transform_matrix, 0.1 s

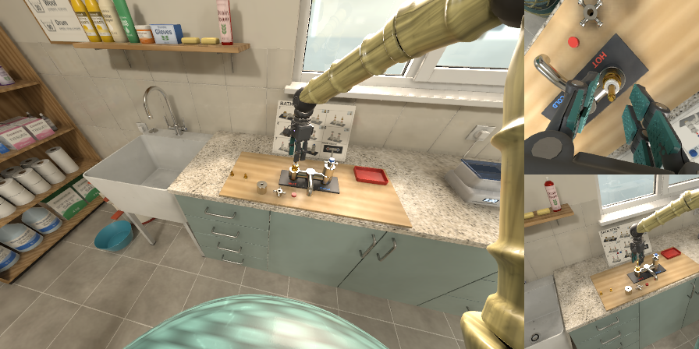R 785 -37 168, -1 -1 -100, 90 43 -1, 42. Base. Camera 133 13 612, 74 12 -66, 16 -99 0
matrix: -0.433 0.901 -0.010 0.785 0.901 0.433 -0.006 -0.037 -0.001 -0.012 -1.000 0.168; gripper: 0.042
base: 0.000 0.000 0.000

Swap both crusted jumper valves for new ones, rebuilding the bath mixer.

matrix: -0.435 0.901 -0.009 0.784 0.901 0.434 -0.006 -0.038 -0.001 -0.011 -1.000 0.141
